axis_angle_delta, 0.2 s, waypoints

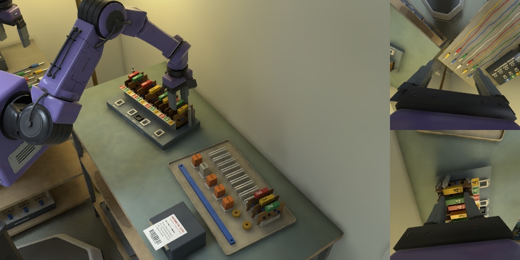R 526 -374 120, -1 -1 -100, -93 37 0, 43. L 443 217 266, 0 0 -100, 0 100 0, 94. Base. Camera -435 -858 1018, 66 29 -69, 40 -91 0

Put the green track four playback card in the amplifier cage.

right position: 0.0 0.0 -1.7; rotation: -0.53 -0.82 0.21 0.1; gripper: 3.0
left position: 0.0 0.0 0.0
base: 0.0 0.0 0.0
